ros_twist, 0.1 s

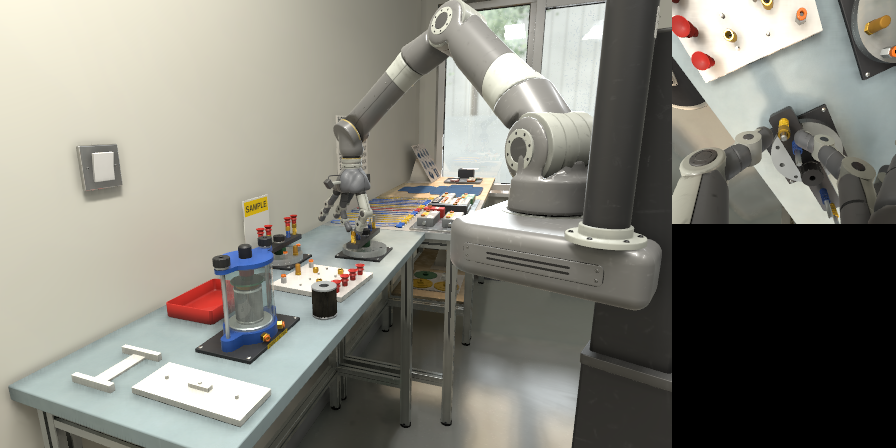R 650 -167 967, -1 0 -100, 99 -17 -1, 24, tips 0 -25 176, 30 123 158, 0 23 178, -30 124 158. Base. Camera -173 772 1257, 67 -71 -22, -73 -69 -3

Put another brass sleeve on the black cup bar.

twist: {linear: {x: -0.022, y: 0.051, z: 0.072}, angular: {x: 0.00, y: 0.00, z: 0.00}}
gripper: {position: 0.025}
thumb: {thumb_x: 0.000, thumb_y: 0.000, thumb_z: 0.000}
index: {index_x: 0.000, index_y: 0.000, index_z: 0.000}
middle: {middle_x: 0.000, middle_y: 0.000, middle_z: 0.000}
ring: {ring_x: 0.000, ring_y: 0.000, ring_z: 0.000}
cmd_vel: {linear: {x: 0.000, y: 0.000}, angular: {z: 0.00}}
